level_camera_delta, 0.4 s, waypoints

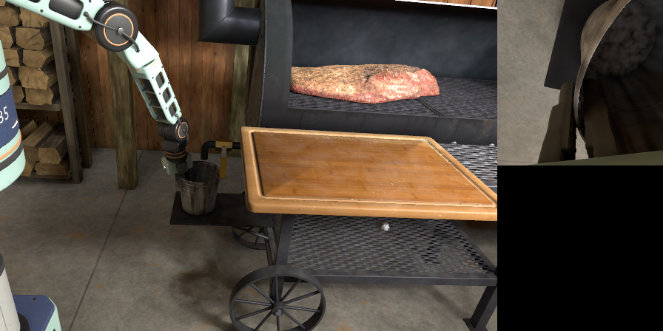R -171 705 1131, 10 99 7, 83 -12 55, 7. Camera 1174, 4 47 88, 100 -8 0

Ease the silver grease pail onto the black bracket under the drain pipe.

R501502501500500501525
